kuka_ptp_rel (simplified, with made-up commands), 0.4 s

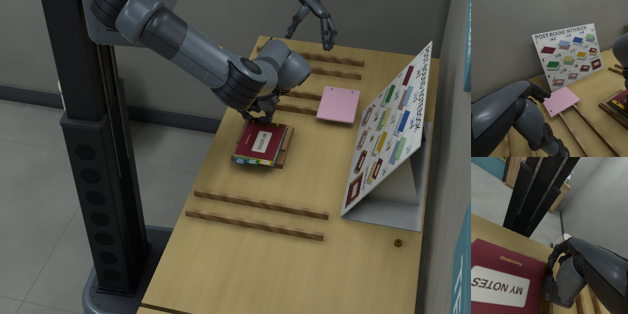R joints 59 23 -91 93 98 -61 -85, 324 57 45, 2 -1 -100, -91 41 -2, 4, tips 17 31 107, 25 59 108, 6 44 68, -13 41 60. L joints -16 67 -8 118 85 -43 6, 436 298 158, -17 -45 -88, -96 27 5, 96, tips 17 12 122, 29 -105 124, 6 -107 125, -18 -107 121. Torso joints 851. Base. Camera 552 -1443 1288, -14 73 -67, 98 17 -2

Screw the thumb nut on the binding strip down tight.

R: PTP_REL {A1 -7.87, A2 12.15, A3 -2.17, A4 13.78, A5 -28.73, A6 23.33, A7 49.95}
R: GRIP(0.0)
R: SET_thumb({thumb_x 0.3, thumb_y 2.4, thumb_z -0.6})
R: SET_index({index_x -0.6, index_y -3.2, index_z -1.4})
R: SET_middle({middle_x 0.0, middle_y 0.5, middle_z -1.9})
R: SET_ring({ring_x -0.1, ring_y 1.3, ring_z -2.3})
L: PTP_REL {A1 0.20, A2 -0.07, A3 -0.18, A4 -0.13, A5 -0.08, A6 -0.03, A7 0.03}
